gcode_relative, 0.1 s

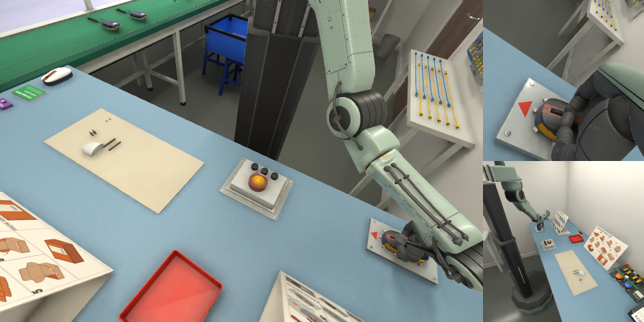R 513 346 41, 2 4 -100, -84 55 1, 0, tips 22 48 128, 25 63 130, 8 53 82, -14 50 73. Base. Camera 746 -151 621, -64 6 -76, -4 99 11

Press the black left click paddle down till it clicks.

G91 G1 X0.2 Y-0.3 Z-5.2 A0.0 B0.0 C0.0 S0.2
